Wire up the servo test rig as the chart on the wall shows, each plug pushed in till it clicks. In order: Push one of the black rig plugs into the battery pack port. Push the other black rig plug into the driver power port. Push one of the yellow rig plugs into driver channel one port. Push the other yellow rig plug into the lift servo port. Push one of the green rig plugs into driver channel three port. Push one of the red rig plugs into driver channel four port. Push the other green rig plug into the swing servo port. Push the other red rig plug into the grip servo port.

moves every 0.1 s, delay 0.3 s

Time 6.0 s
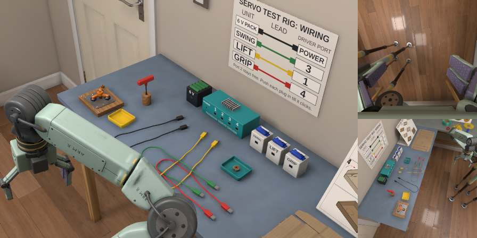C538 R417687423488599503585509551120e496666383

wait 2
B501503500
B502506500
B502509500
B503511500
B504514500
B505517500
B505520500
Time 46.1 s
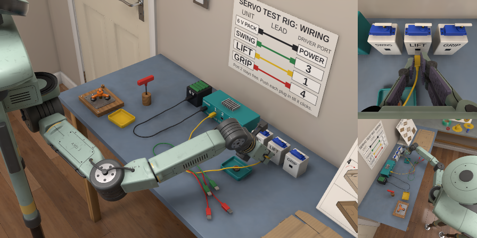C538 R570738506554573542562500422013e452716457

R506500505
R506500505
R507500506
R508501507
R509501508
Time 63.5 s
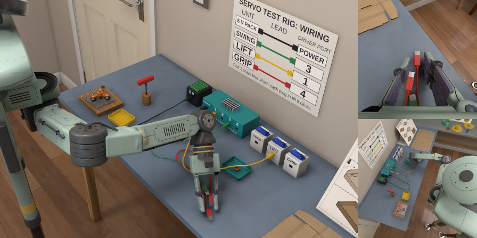C538 R521745460508573432401500487028e443680453

R501502498500500500500
hold
hold
hold
hold
hold
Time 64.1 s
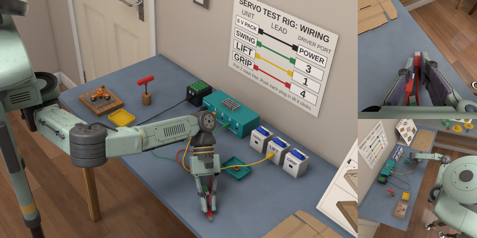C538 R521745460508573432401500488013e442680453

R500500501
R500493501500499500500
R500482500500496500500
R499466499500489500500
R499457500499481500500
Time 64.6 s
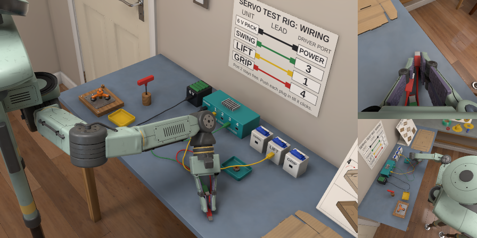C538 R521745460509573432401500487013e442680453

R507465509499475500500e474490488
R517479520499471499500e484508487
R527492529499470499500e495512492
R532497534499470499500
R535499537500469499500
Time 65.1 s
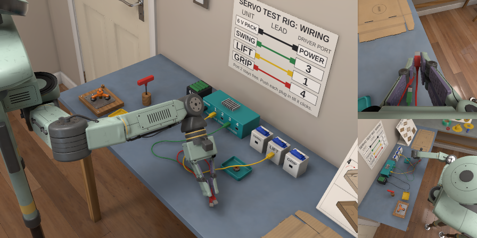C538 R523728462529573437409500459013e433672450

R534501537500469499500
R532501537500470499500
R530500539500469499500
R523500541500469499500
R516501543500469499500
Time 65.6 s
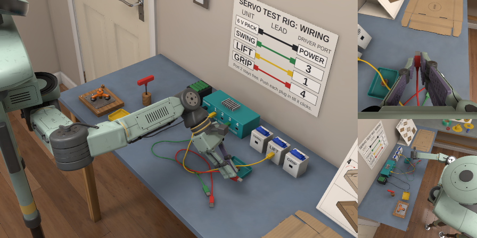C538 R540727480558571461444500417013e433677448

R506501546501469499500
R497500548501469499500
R487501547501470499500
R480502548501469499500e492510493
R477506549501469499500
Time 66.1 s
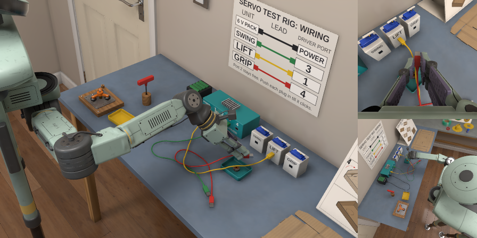C538 R548727502571570496495500400013e435683447

R478512549501470499500
R486523544501472500500
R496530536501477500500
R505525526501485500500
R510513518
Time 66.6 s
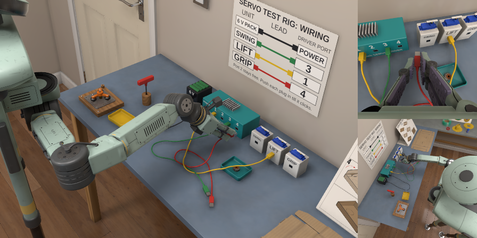C538 R539730527564569534547500412013e433690444

R507504509
hold
R500500499500500500500
hold
hold
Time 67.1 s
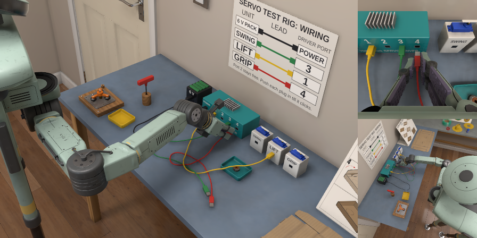C538 R541738537557569545562500422013e440698447

R504500504
R508499507
R508499507
R506500505
R505500504500500500500
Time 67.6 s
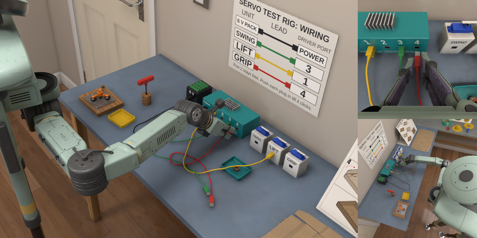C538 R542738538557569546563500422013e441698448

R505500504
R506500504
R507500505
R507500505
R508500506
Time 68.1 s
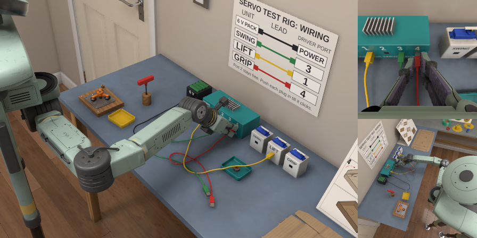C538 R545738540556569546563501422013e444698450

R509501507
R510501507
R507501505
hold
hold
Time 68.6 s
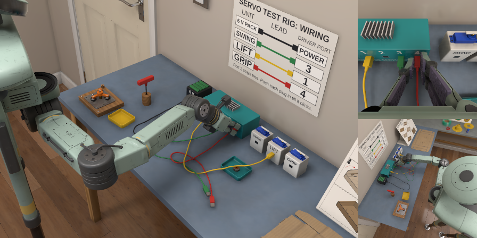C538 R547738542555570545563501422013e447698452

R503501502
R501501500501500498511
R500501500
hold
hold
hold
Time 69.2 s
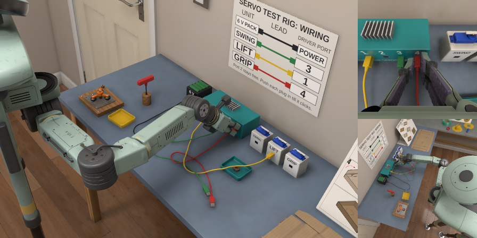C538 R546738542556569545563501422015e447698452

hold
R497496497
R492490493500501501500
R486485486499506504500
R482483481499512508504
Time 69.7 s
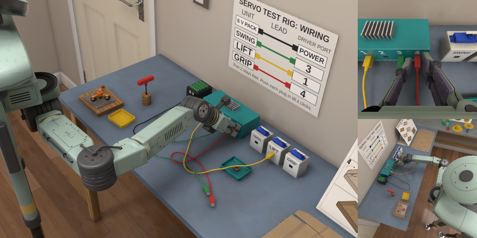C538 R546738542557569546562500422023e446698452

R481486478499519511500
R483491477498524512500
R485495476498526512500
R486497476498527511500
R487499477498528510500e500480507
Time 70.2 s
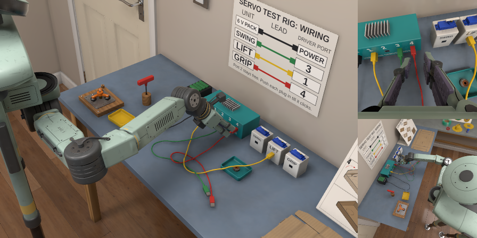C538 R538731533556576533545506411028e440689449

R487500477497529509500e504488507
R488501478497529507500e506491508
R489501478496529505500e509498507
R488500478496529504500e510500507
R488500479496529502500e512505507
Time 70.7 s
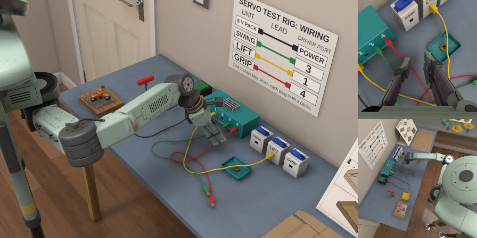C538 R531730521551586503495506400028e439677452

R488500478495529501500e511501508
R488501478494529500500e510494510
R488501477494530498500
R488501476493529497500
R489503476492528496500
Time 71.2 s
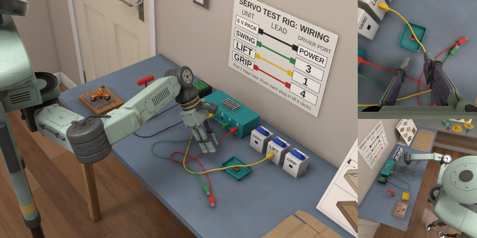C538 R525730509541587473446499416028e443677455

R490505475492527494500
R492510476492525493500
R495513477492522493500
R499514484494515495500e508501507
R501511489497509497500e505498506
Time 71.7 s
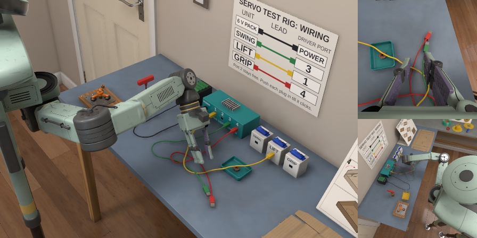C538 R519731496526579445412497453028e447672460

R501506495e502498503
hold
hold
R500500500
hold
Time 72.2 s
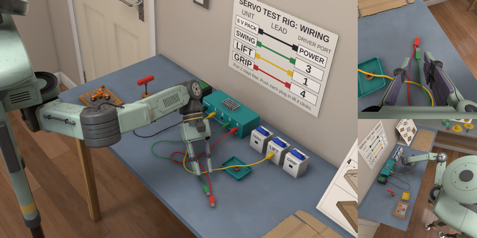C538 R518737490519573435404500472028e450672463

R500502498
R501505495500499500500
R501509491500498500500
R501512489500498500500
R502513489500498500500
R502514490
R502512492
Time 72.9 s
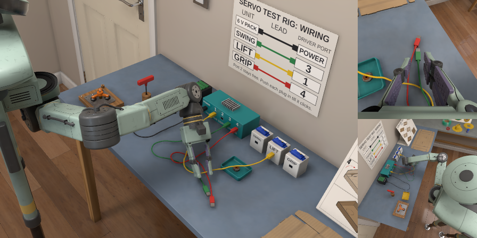C538 R519739488520574435404500471028e449673461

R501508495
hold
R500501499
hold
hold
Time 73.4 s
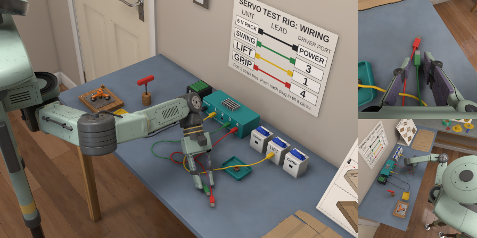C538 R520745483521574436405500469028e448676459

R500501499500500500472
hold
hold
hold
hold
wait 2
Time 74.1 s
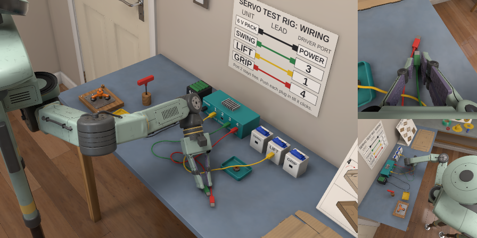C538 R519745483521574436405500469014e447676459

hold
R501497501500499500500
R503491503500498500500
R506483505499492500500
R509478508499483500500
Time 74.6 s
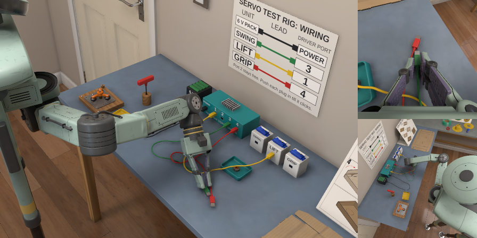C538 R519745483521574436405500469013e447676459

R512479511499476500500e484501486
R515481514500472499500e483511482
R517486516500471499500e484519480
R518490517499470499500e485518482
R519494517499469499500
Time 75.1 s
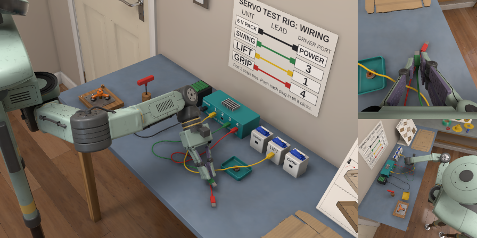C538 R523737487535573441414499449013e443673457

R519497517500469498500
R518499518500470498500
R517501518500470499500
R517501518500470499500
R517501518501469499500
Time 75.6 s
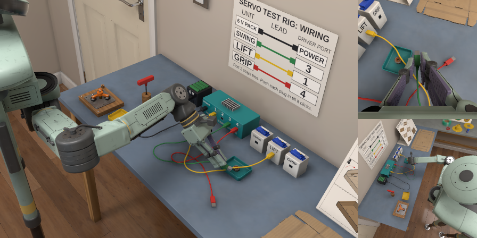C538 R533732495561572467453499412013e435680448

R517501518501469499500
R518503518501469498500
R518506518501470498500
R518509519501470499500
R518512519501471499500
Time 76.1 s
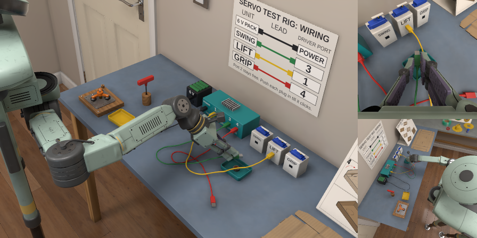C538 R542732505571571504506499400013e430687443

R518513518501473499500
R517512516501479499500
R515507514500489500500
R511502510
hold
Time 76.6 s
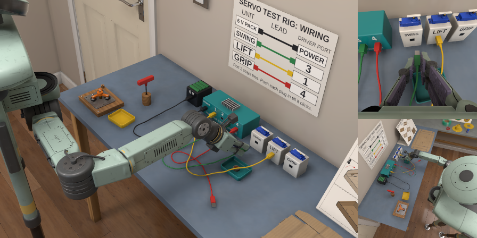C538 R551736514561569540555500416013e436700444

hold
hold
hold
R503501503500501500500
R506501506
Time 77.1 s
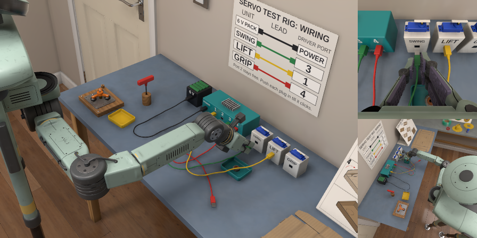C538 R556738518557569545563500422013e442703448

R507500506500501500500
R506500505
R505500504
R505500504
R505500504
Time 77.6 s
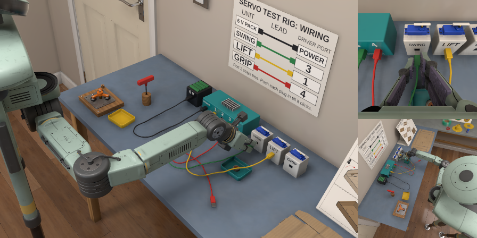C538 R558738520557569545562500421013e444703449

R506500505
R507500505
R507500506
R509500507
R509501507501501498500
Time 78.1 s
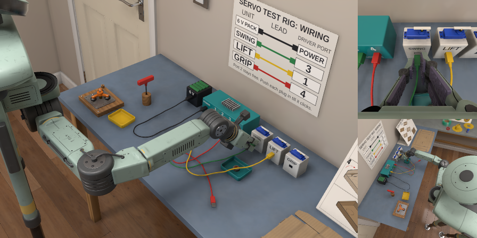C538 R560738522557570544562500421013e446702451

R507501506
hold
hold
R503502502
R500502500501500498511
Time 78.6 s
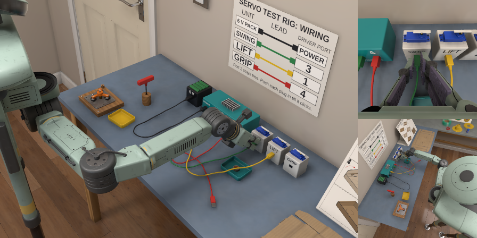C538 R561738523557570544561500421013e448702452

R499502500
hold
hold
hold
hold
R496495496
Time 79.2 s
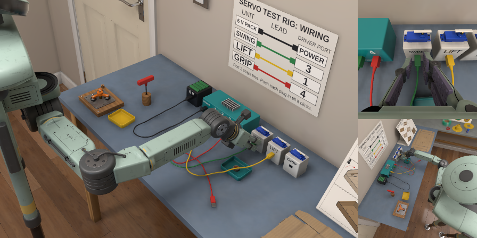C538 R561739523558569544561500421024e447702452

R491489492500501501500
R486484488500506504500
R483484485500512508504
R482487484500518512500
R483490483499523514500
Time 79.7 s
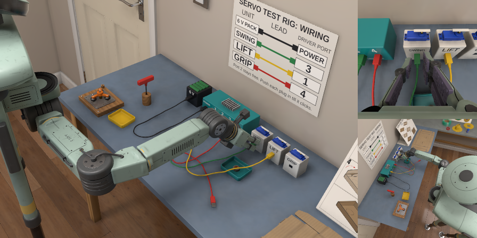C538 R559737521558569544560500420024e445701450

R484493483499525514500
R485496483499526512500
R485499483498527511500
R485499484498527510500e502478510
R486500484497528509500e505490508
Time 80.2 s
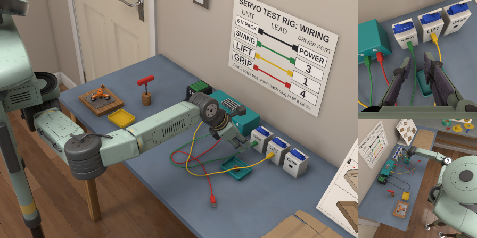C538 R550730513555580524530509405028e440684450

R486500484497529507500e509501506
R486500485496529506500e510500507
R486500484496529505500e511503507
R486500484495529503500e511499509
R486501484494529502500e511502508
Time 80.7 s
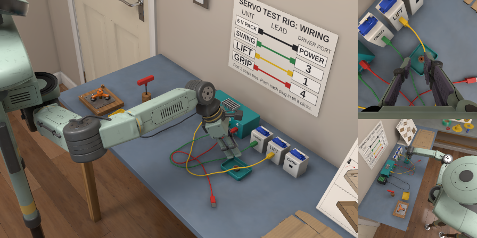C538 R542730504545589496479506403028e441676454

R486501485494529500500e512503509
R486501485493529499500e511500510
R486501484492528498500
R486501483491528497500
R486504481491527496500
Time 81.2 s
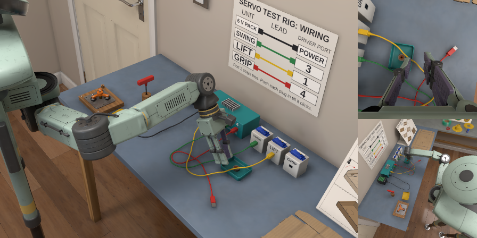C538 R535730496532589468432497427028e446677457

R487507480490527494500e508493511
R490510481490525493500e509495512
R493512483490522494500
R497512486493515496500
R499510491496508497500
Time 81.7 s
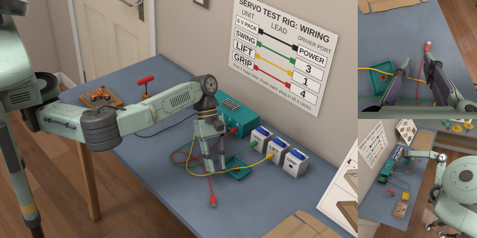C538 R527731486515580443405495468028e450674462

R499506495
hold
hold
hold
R500503498
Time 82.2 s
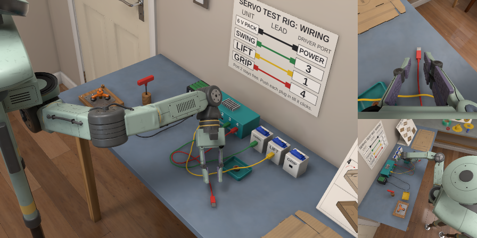C538 R526736480506573432400501492028e454675465

R500506495500501500500
R500510491500502501500
R500512488500503501500
R500514487
R500513489501502500500
R500511491
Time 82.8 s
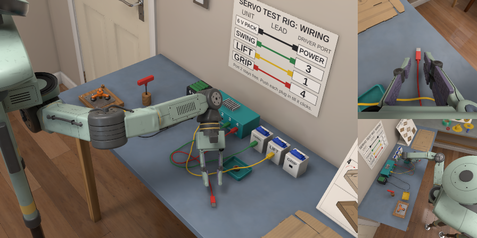C538 R525739478504573432400500493028e454676465

R500509494
R500505497
hold
hold
R500502499500500500472
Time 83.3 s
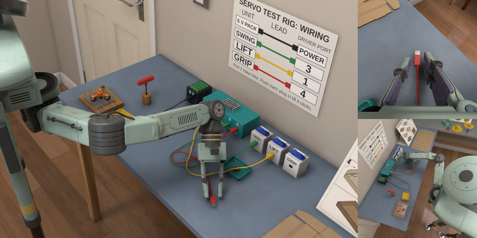C538 R525745473502573432400499497028e453679463

hold
hold
R501502500500499499500
hold
hold
